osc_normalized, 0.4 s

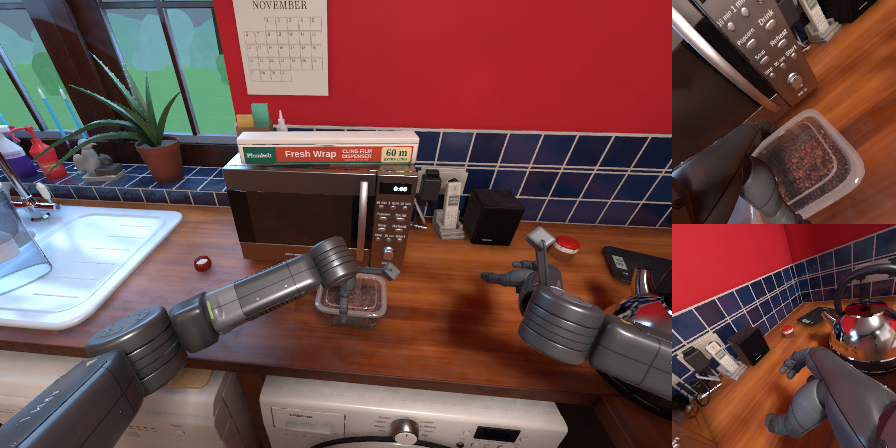R 487 -332 1098, 79 21 -57, 26 -97 0, 60, tips 15 9 125, 23 84 126, 6 84 126, -10 40 66, -21 39 60. L 547 -27 968, 0 0 -100, -99 14 0, 96, tips 17 23 117, 22 -120 116, 5 -114 121, -12 -117 117, -28 -107 100. Base. Head 0 34. Camera 80 -2 1495, 82 0 -57, 0 -100 0

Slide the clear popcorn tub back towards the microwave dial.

[0.000, 0.000, 0.000, 0.000, 0.000, 0.000, -0.26, 0.000, 0.000, 0.000, 0.000, 0.000, 0.000, 0.000, 0.000, 0.000, 0.000, 0.000, 0.000, 0.000, 0.000, 0.000, 0.000, 0.003, 0.002, 0.000, 0.000, 0.000, -1.00, -0.020, 0.071, -0.059, 0.000, -0.077, -0.060, -0.001, -0.085, -0.057, 0.000, -0.079, -0.066, -0.006, -0.078, -0.066, 0.000, 0.000, 0.000, 0.000, 0.000]
